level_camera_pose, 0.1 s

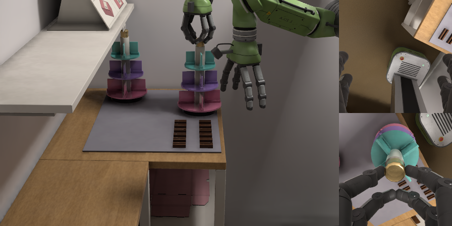R 90 455 1782, 1 100 0, 83 -1 -55, 23, tips 18 -20 147, 18 20 147, -18 6 142, -18 -6 142. L 186 490 1337, 0 100 0, -36 0 93, 126, tips 18 74 147, 18 -74 147, -18 -74 147, -18 74 147. Base. Camera 721, 0 37 93, 100 1 0
R522614695501600500583499445023t500500500i500500500m500500500r500500500 L547622584500600500464500593126t500500500i500500500m500500500r500500500 B500500500

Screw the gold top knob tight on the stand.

R521614697501600500545499411008t500517494i500477491m500492496r500509496
